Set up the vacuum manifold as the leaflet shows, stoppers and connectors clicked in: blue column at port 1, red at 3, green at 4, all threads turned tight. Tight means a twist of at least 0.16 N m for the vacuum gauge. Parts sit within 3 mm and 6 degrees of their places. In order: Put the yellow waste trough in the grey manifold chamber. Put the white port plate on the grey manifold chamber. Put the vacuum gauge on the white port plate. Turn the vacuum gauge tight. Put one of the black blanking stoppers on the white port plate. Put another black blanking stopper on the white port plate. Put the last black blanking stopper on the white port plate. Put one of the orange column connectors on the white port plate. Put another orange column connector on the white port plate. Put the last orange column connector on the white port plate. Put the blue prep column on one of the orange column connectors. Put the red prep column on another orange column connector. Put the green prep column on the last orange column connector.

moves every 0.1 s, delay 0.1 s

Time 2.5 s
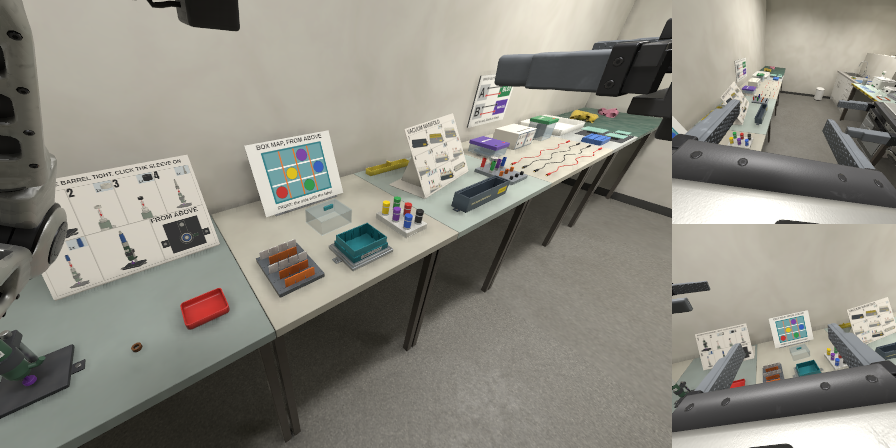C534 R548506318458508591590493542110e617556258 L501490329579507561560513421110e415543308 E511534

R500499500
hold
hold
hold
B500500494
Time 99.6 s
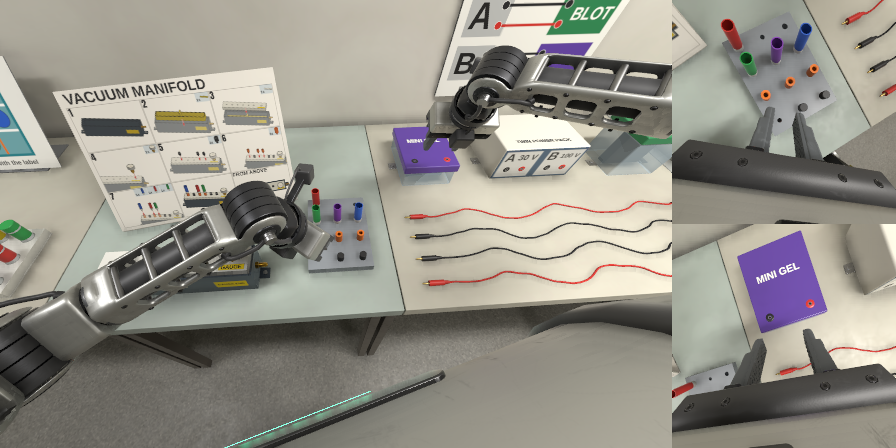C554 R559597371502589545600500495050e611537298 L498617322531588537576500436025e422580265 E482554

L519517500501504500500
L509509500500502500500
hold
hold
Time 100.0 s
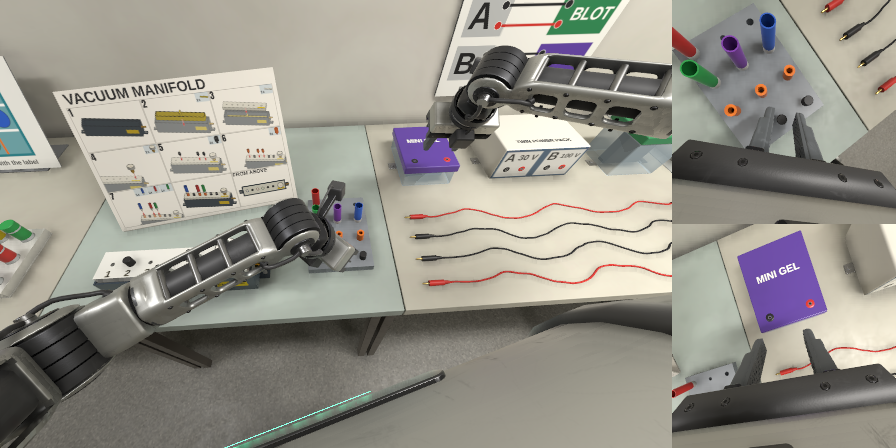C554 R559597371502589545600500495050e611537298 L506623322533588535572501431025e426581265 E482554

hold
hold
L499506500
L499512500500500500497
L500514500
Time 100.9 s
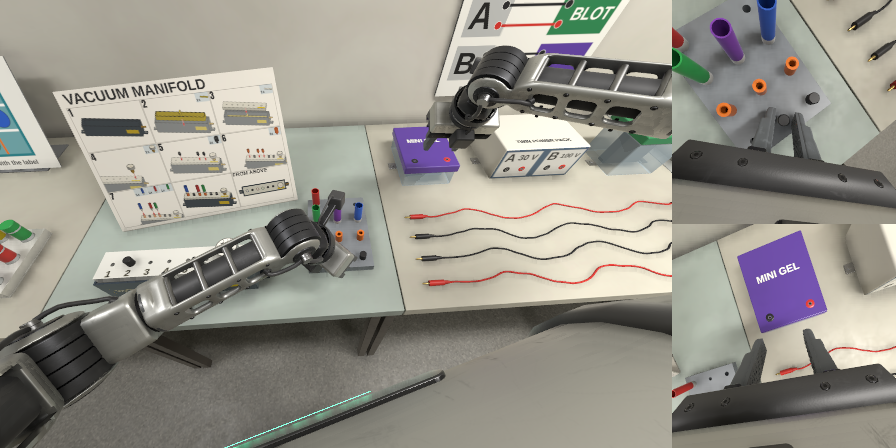C554 R559597371502589545600500495050e611537298 L505629322533588535572501431022e426583264 E482554

L500499499500500499478
hold
L500500500
hold
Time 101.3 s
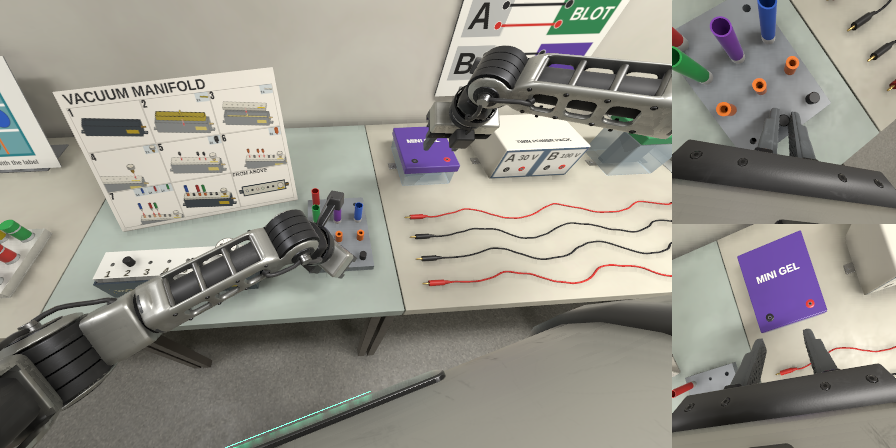C554 R559597371502589545600500495050e611537298 L505629322534587535572500431013e426583263 E482554

hold
hold
L500489500
L498478500
L486474501500497501500
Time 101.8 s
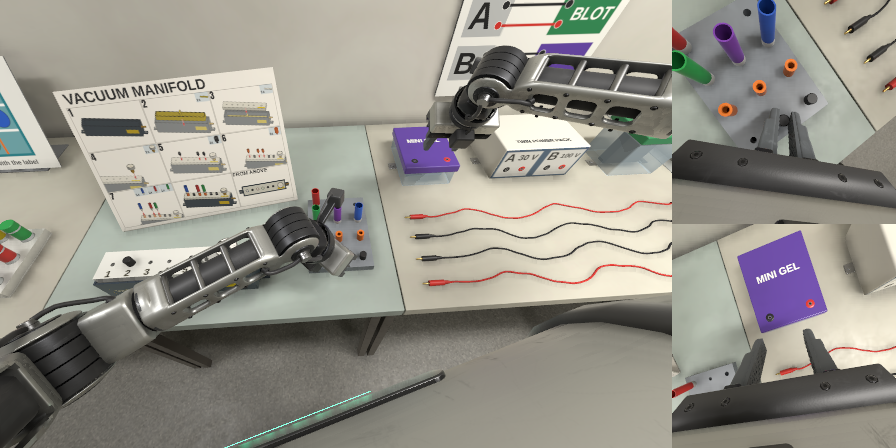C554 R559597371502589545600500495050e611537298 L506626322534587535572500431013e426583264 E482554

L473474501500494500500
L463474500500492500500
L458473501500490500500
L456473501500488500500
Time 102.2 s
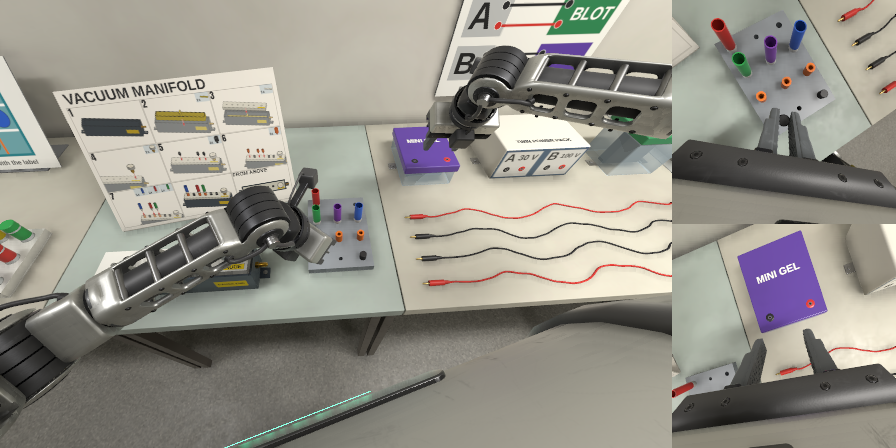C554 R559597371502589545600500495050e611537298 L493614322530587539578500438013e418579263 E482554

L456474500499487500500
L455474500500486500500
L455475500500485500500
L454477500500485500500
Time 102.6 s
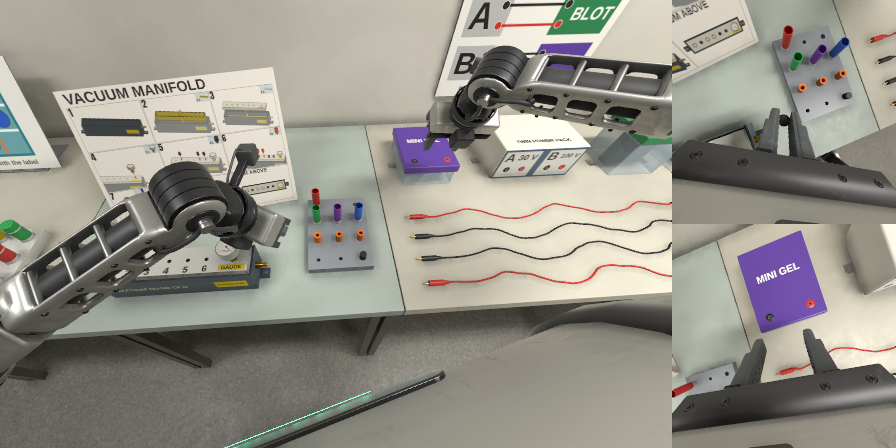C554 R559597371502589545600500495050e611537298 L471601322521587544591500458013e403573257 E482554

L454479499500484500500
L452486496500484501500
L452495493500485501500
L455508489500487500500
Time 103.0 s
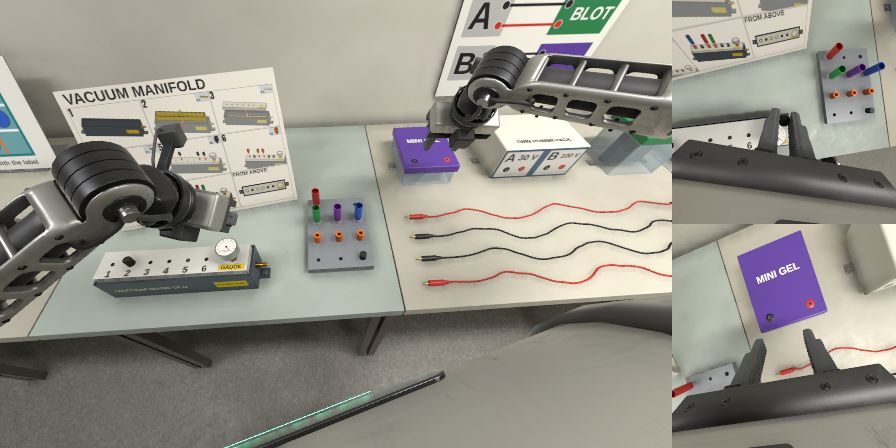C554 R559597371502589545600500495050e611537298 L450595320510587548598500480013e393569248 E482554

L458518487500487500500
L463526486500489500500
L469529487500491500500
L480526491500494500500
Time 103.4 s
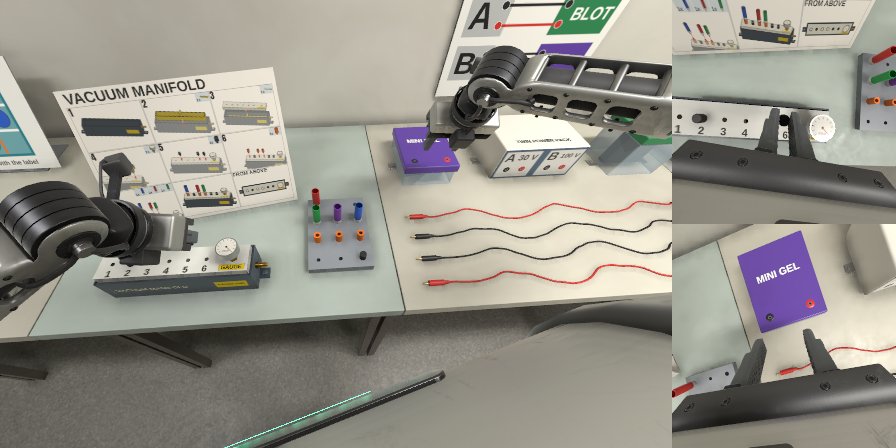C554 R559597371502589545600500495050e611537298 L434605315502587549600500496013e387568233 E482554

L491520496500496500500
L497511499
hold
hold
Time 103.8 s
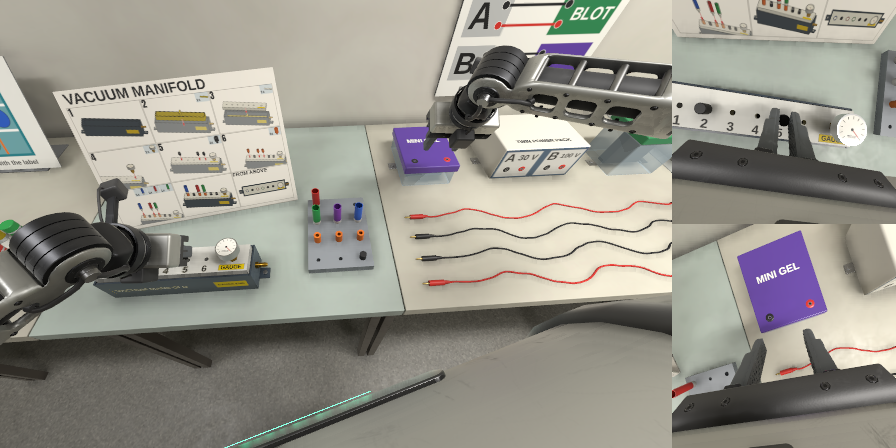C554 R559597371502589546600500495050e611537298 L431610314500587549600500500013e387569230 E482554

hold
L500501500
L500503500
L500504500
L500504500
L500505500
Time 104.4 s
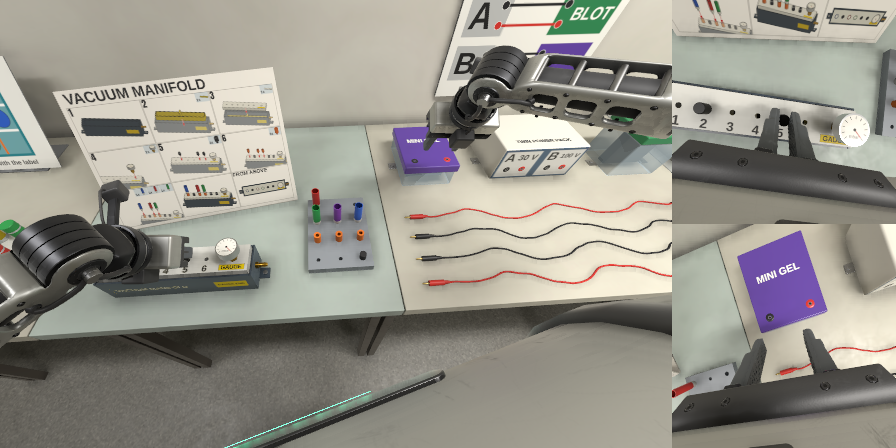C554 R559597371502589545600500495050e611537298 L431611314500587549600500500013e387570230 E482554

L500505500
hold
hold
L500500500
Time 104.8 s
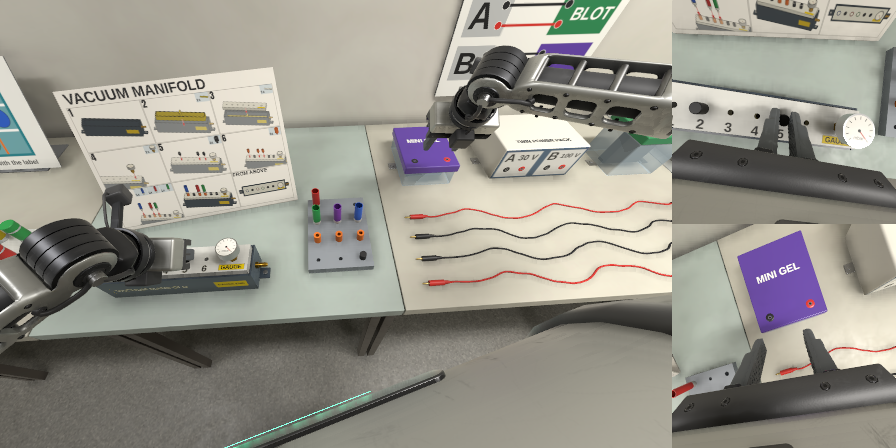C554 R559597371502589545600500495050e611537298 L431613314500587549600500500013e387570230 E482554

hold
L500501500
L500505501
L500509501
L500511502
L500514502
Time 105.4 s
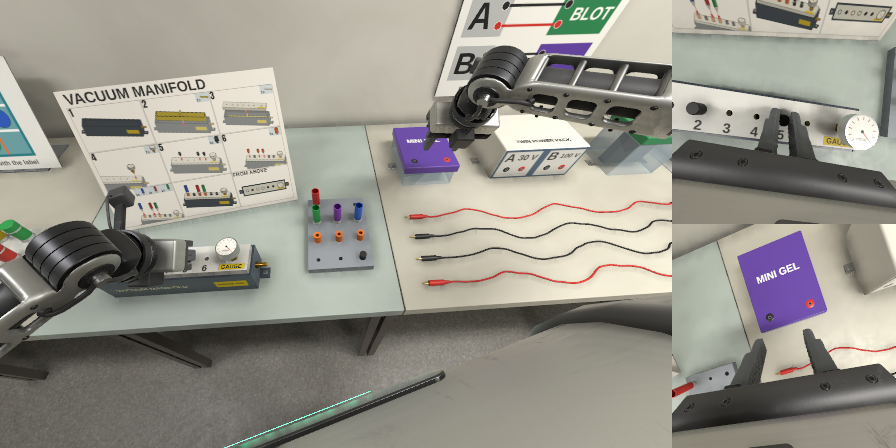C554 R559597372502589546600500495050e610537299 L431614315500587550600500500013e387571230 E482554

L500515502
hold
L500508500e499499503
L500502499
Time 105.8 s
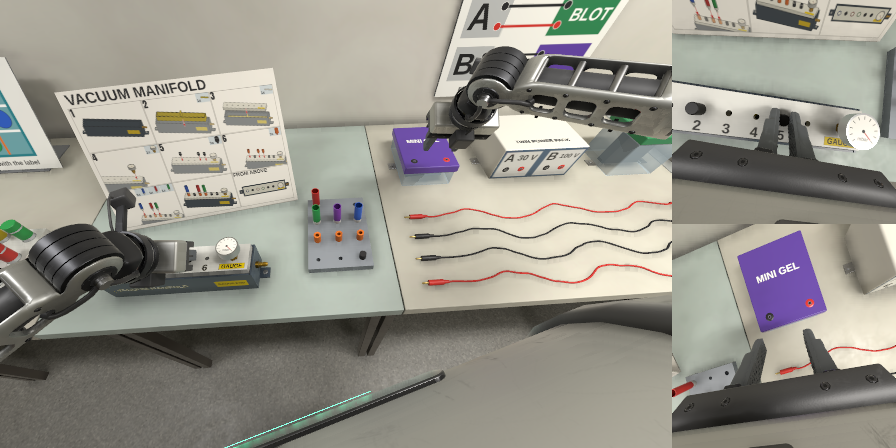C554 R559597372502589546600500495050e610537299 L431615315500586551600500500013e387571230 E482554

L500499499
L500496499
L500496499
hold
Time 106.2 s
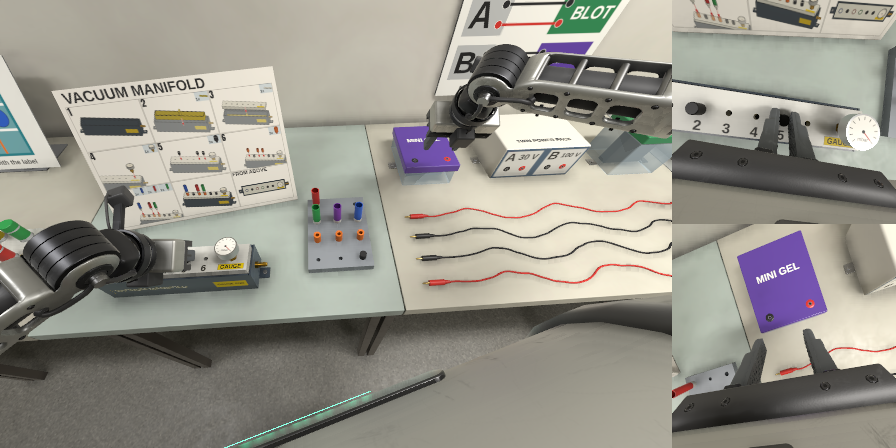C554 R559597371502589545600500495050e611536298 L431614314500587549600500500013e387569230 E482554

hold
L500498500
L500500500
hold
L500500499500500500510
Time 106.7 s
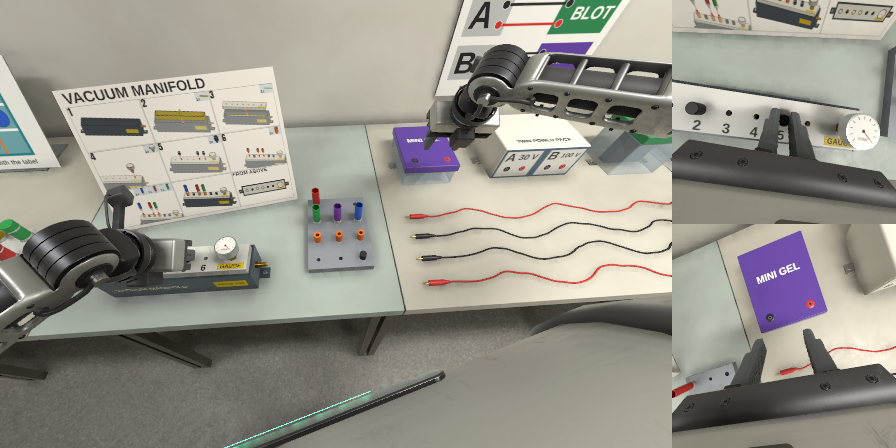C554 R559597371502589545600500495050e611536298 L431614314500587549600500500013e387570230 E482554

L500500499500500500509
hold
hold
hold
hold
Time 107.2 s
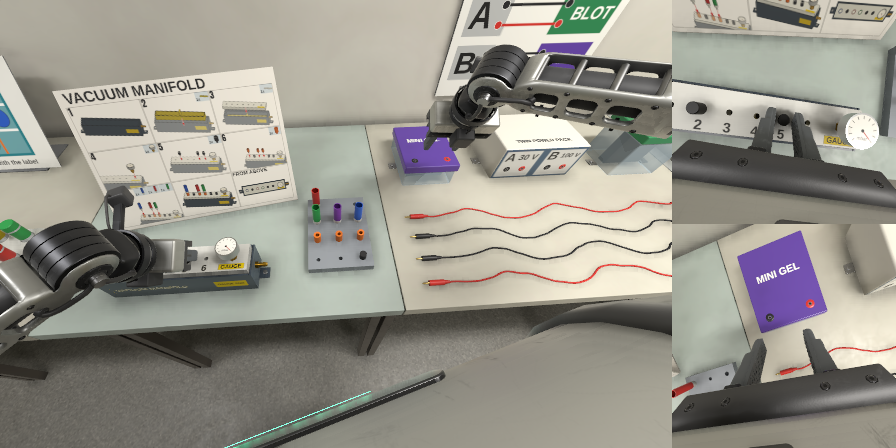C554 R559597371502589545600500495050e611536298 L431614314500587549600500500022e387570230 E482554

L500489500
L502478501
L510473504500502500500
L521474507500504500500
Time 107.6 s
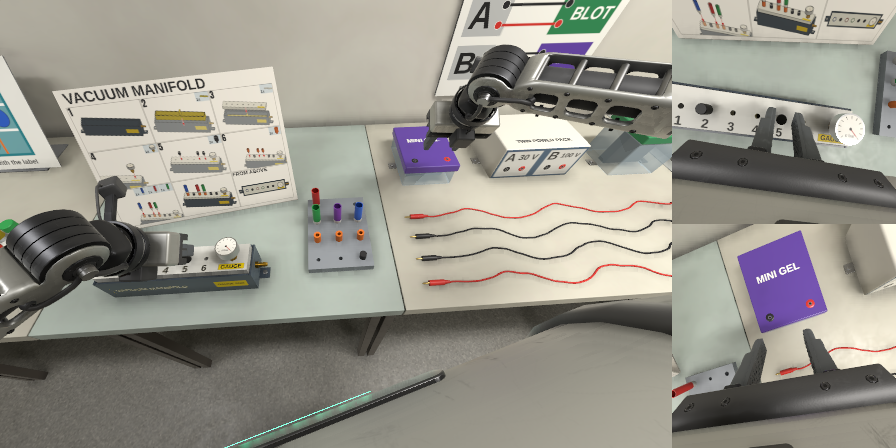C554 R559597371502589546600500495050e611536298 L433606315501587549600500499022e387568233 E482554

L534476511500507500500
L545479514500511500503
L551485513500514500500
L553493509500516501500
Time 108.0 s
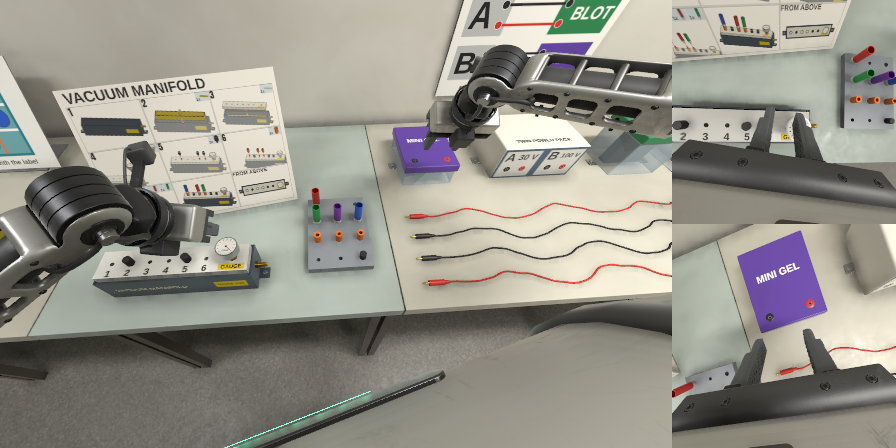C554 R559597371502589545600500495050e611536298 L448598319507587549599500486025e392570243 E482554

L553504504500517500500
L553513501500518500500
L552519500500518500500
L551521500500517500500
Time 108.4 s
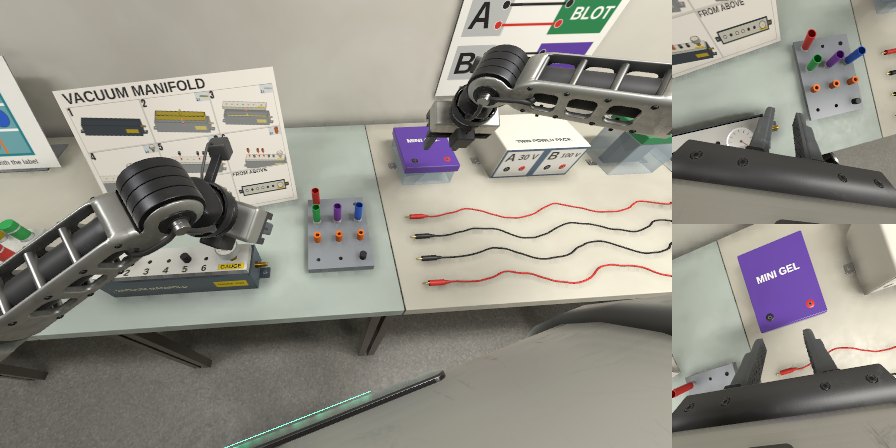C554 R559597371502589546600500495050e611536298 L471601321518587545592501461025e402573256 E482554

L550523501500516499500
L550524502500516499500
L550524503500515500500
L549523503500514500500
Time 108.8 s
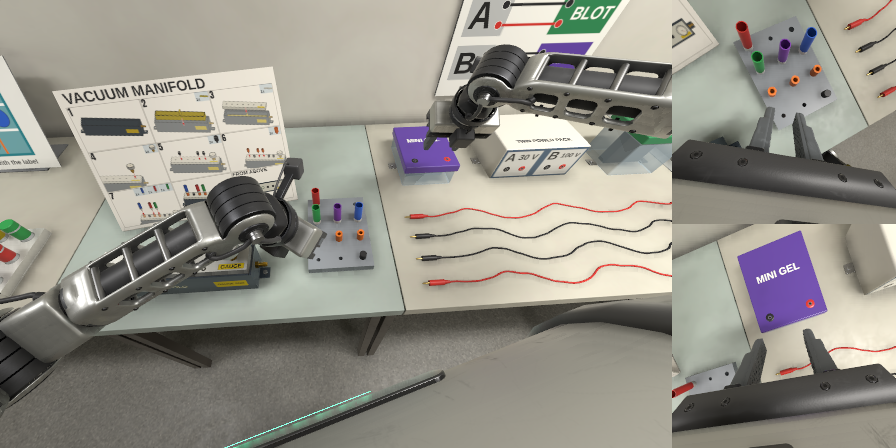C554 R559597371502589546600500495050e611536298 L496612321530587538578500438025e419578265 E482554

L547523503500512500500
L544522503500510499500
L534517502500507499500
L522512501500504500500
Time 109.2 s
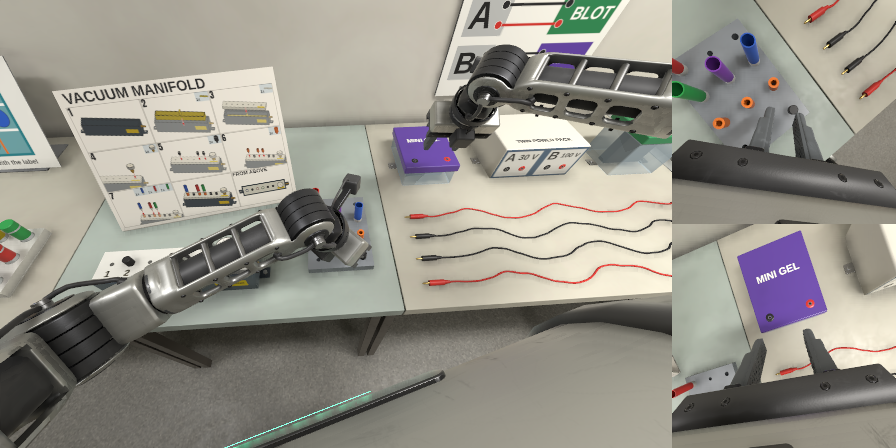C554 R559597371502589545600500495050e611536298 L515621322536587533568500426025e432580269 E482554

L511506501500502500500
hold
hold
L499500500
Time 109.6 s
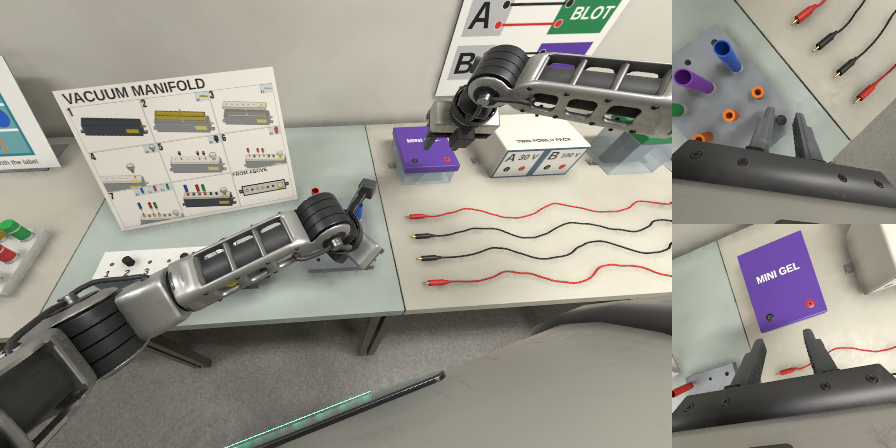C554 R559597371502589545600500495050e611536298 L518623323536587532566500425025e435580270 E482554

hold
hold
L500506500
L500512500500500500497
L500514499
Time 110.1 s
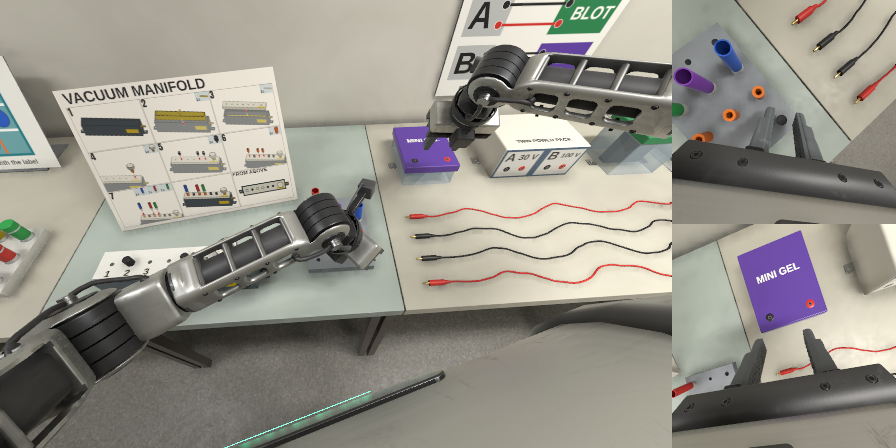C554 R559597371502589545600500495050e611536298 L518625323536587532566500425025e435581269 E482554

L500512500
L499507500
hold
hold
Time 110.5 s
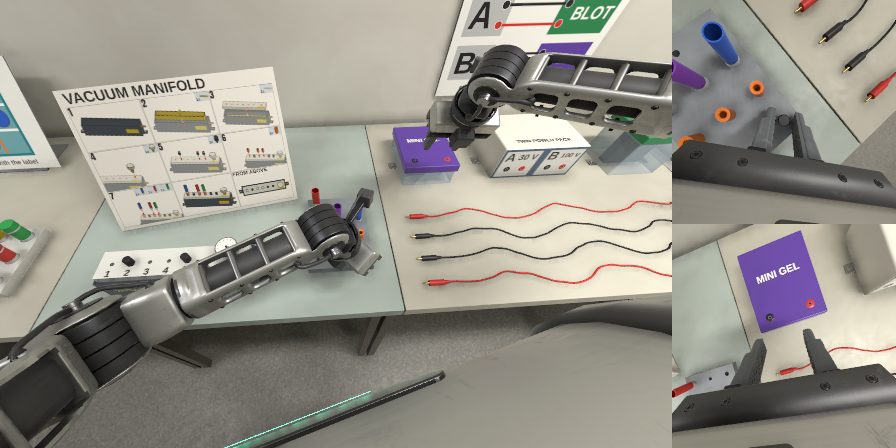C554 R559597371502589545600500495050e611536298 L517629323537587532566500425022e435582268 E482554

L500500500500500500478
hold
hold
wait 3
L500489500
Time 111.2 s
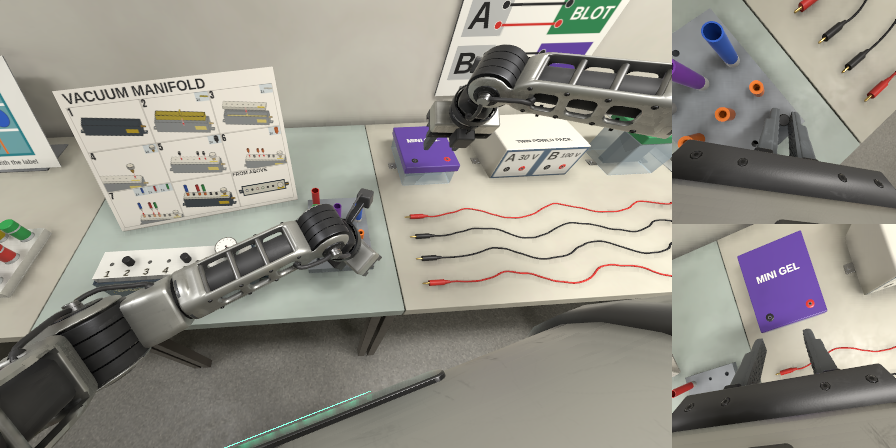C554 R559597371502589545600500495050e611536298 L517629323537587532566500425013e435582268 E482554

L498478500
L483473499500497500500
L467474498500495500500
L456474498500492500500
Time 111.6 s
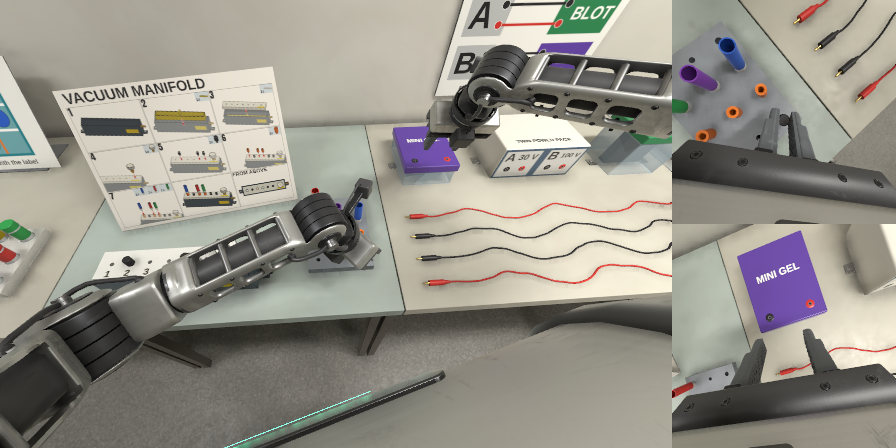C554 R559597371502589545600500495050e611536298 L514621322536587533568500426013e432580269 E482554

L452473497500490500500
L450474497500489500500
L449475496500488500500
L449475495499487500500
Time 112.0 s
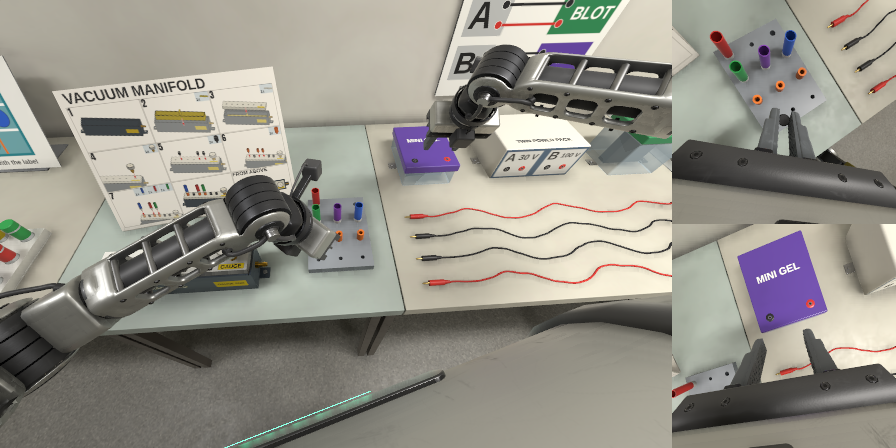C554 R559597371502589545600500495050e611536298 L491608321531587539579500438013e412576263 E482554

L449475495499486501500
L448477495500486501500
L447478494500486500500
L446481492499486500500
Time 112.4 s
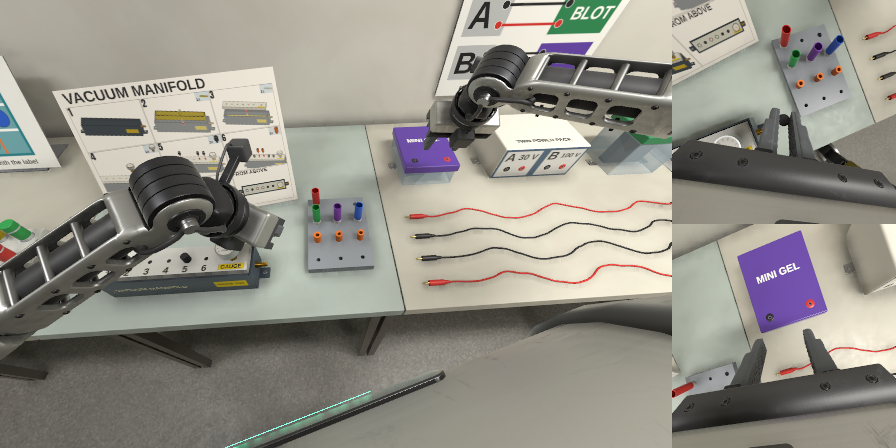C554 R559597371502589545600500495050e611536298 L469597319522587544590500456013e398570254 E482554

L447487492499486500500
L454498493500488500500
L463510494500491500500
L472527495500492500500
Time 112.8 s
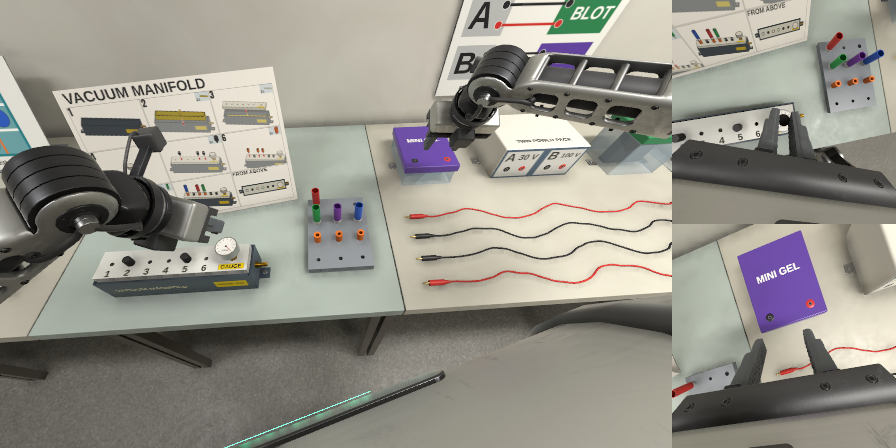C554 R559597371502589545600500495050e611536298 L448594315513587547596500473013e388566242 E482554

L480538497500493501500
L489536498500495501500
L496526499
L499514500
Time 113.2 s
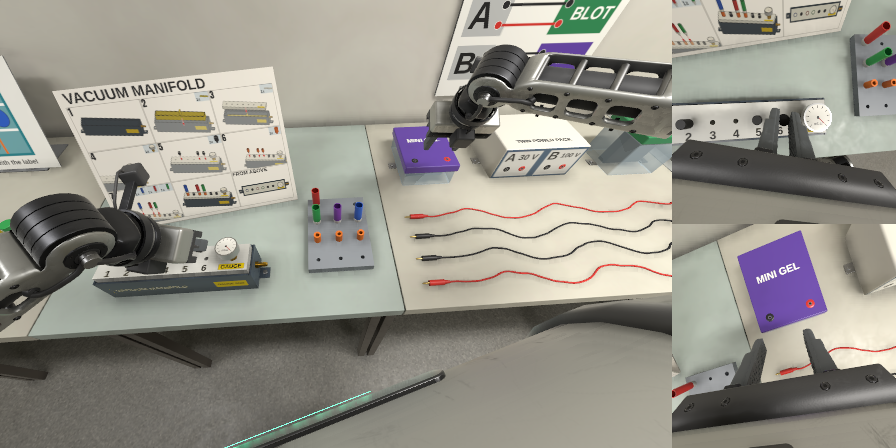C554 R559597371502589545600500495050e611536298 L440608314509587548598500482013e388569234 E482554

hold
hold
L501500500
hold
L500502500
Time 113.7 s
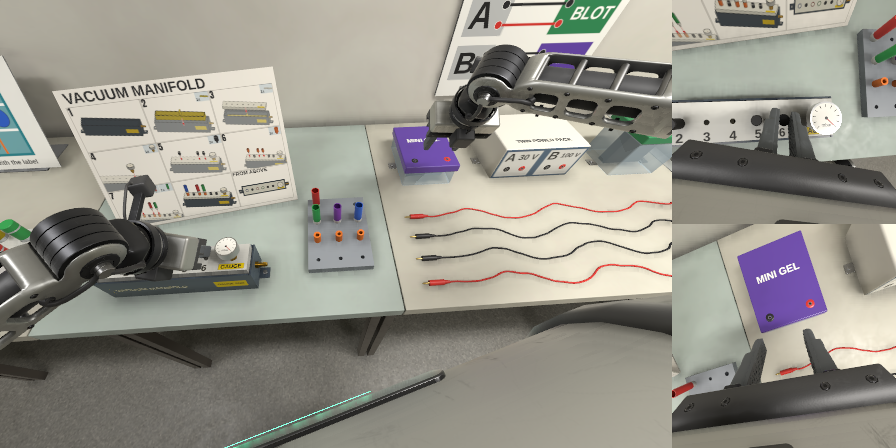C554 R559597371502589545600500495050e611536298 L440610314508587548598500482013e388570234 E482554

L500503500
L500504500
L500504500
L500505500
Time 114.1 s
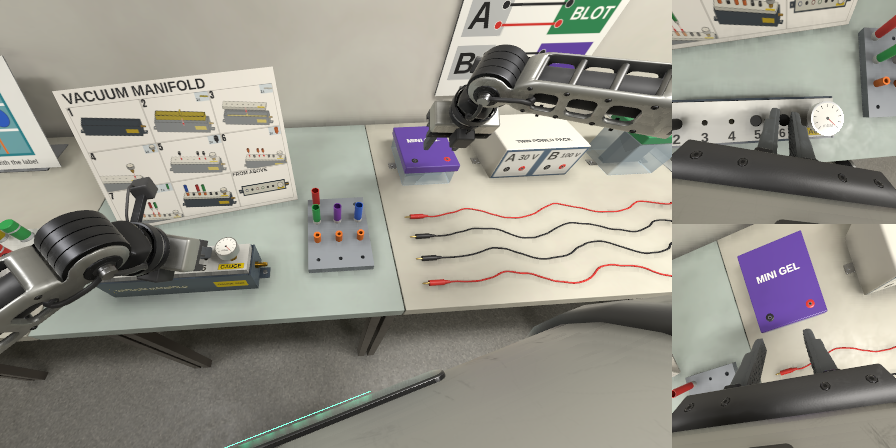C554 R559597371502589545600500495050e611536298 L440611314509587548598500482013e388570234 E482554

L500505500
hold
hold
hold
L500504501
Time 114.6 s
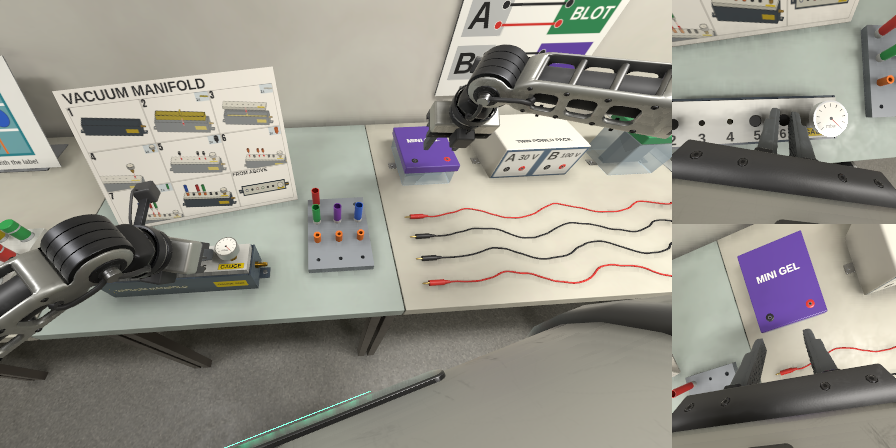C554 R559597371502589545600500495050e611536298 L440613314508587548598500482013e388571233 E482554

L500509501
L501512502
L500515502
L500515502
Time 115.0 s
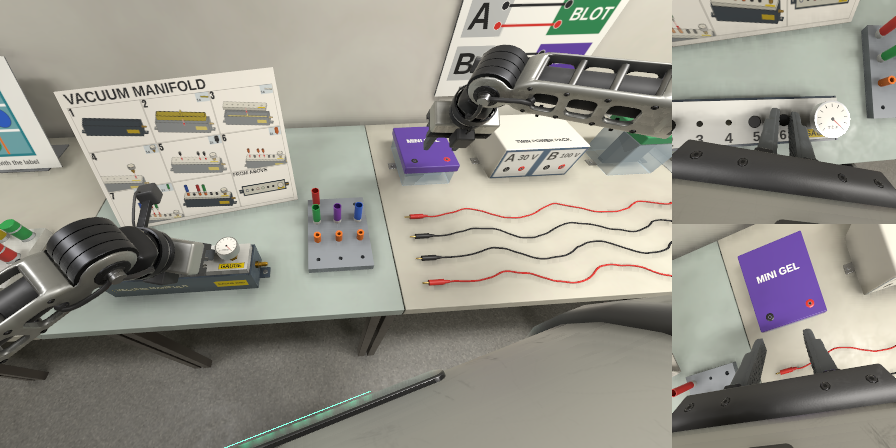C554 R559597372502589546600500495050e611537299 L440614315508587549598501482013e389571234 E482554

hold
L500508501
L500502499
L500499499
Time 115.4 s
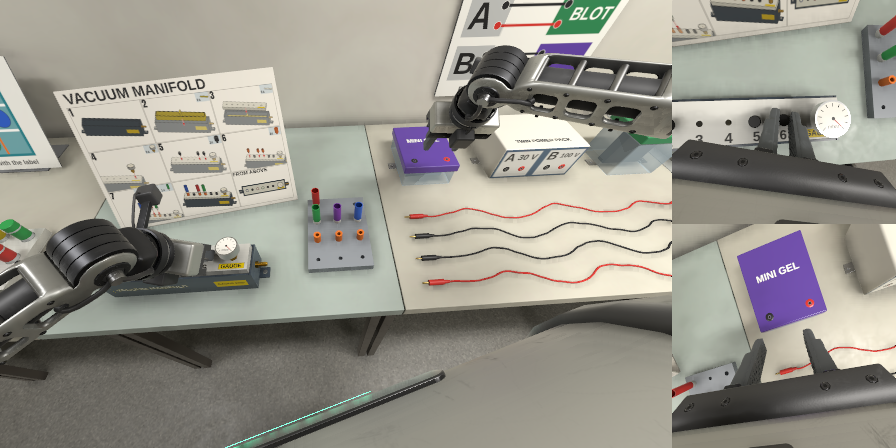C554 R559597371502589545600500495050e611536298 L440614314509587549598500482013e389571233 E482554

L500497499
hold
L500497500
hold
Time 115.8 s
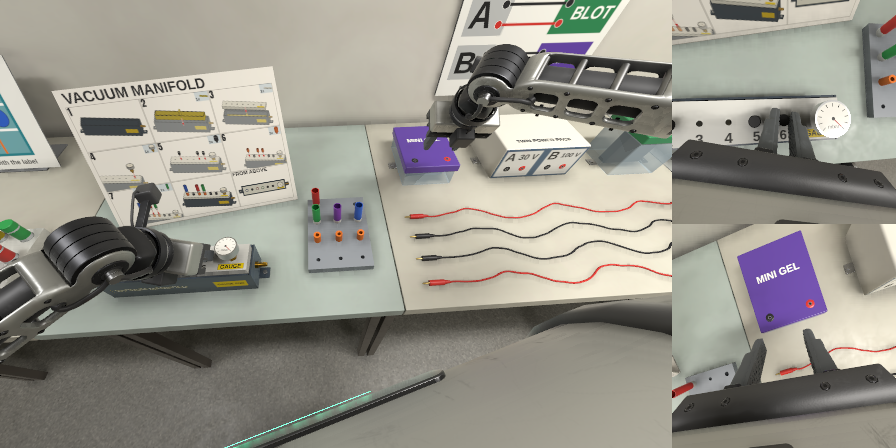C554 R559597371502589545600500495050e611536298 L440614314509587548598500482013e389571233 E482554

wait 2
L500499500
L500501500
hold
L500500499500500500510
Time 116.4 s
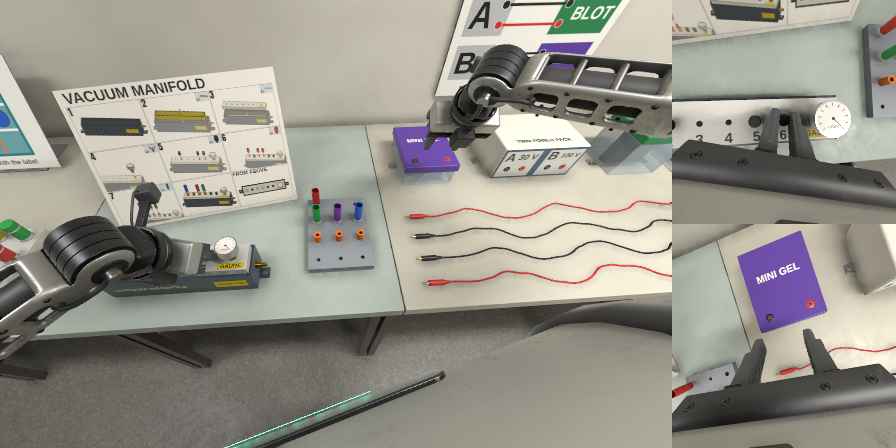C554 R559597371502589545600500495050e611536298 L440614314509587548598500482013e389571233 E482554

L500500499500500500509
hold
hold
L500501500
hold
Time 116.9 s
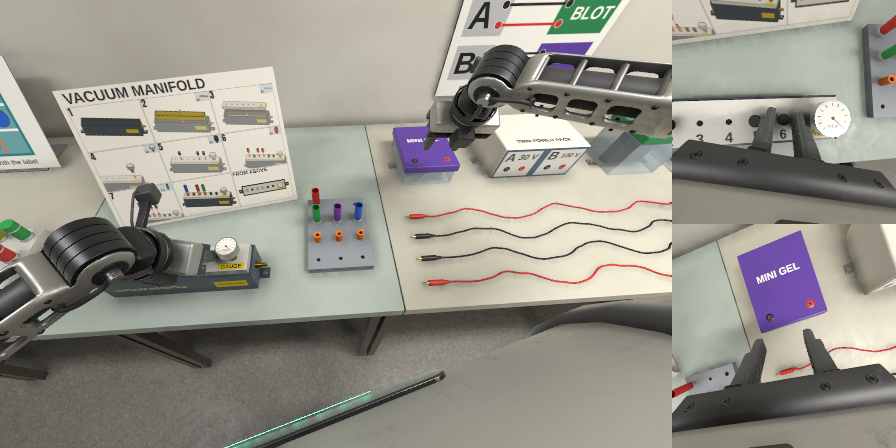C554 R559597371502589545600500495050e611536298 L440614314509587548598500482022e389571233 E482554

hold
L500491500
L500481500
L500474500
L502471502
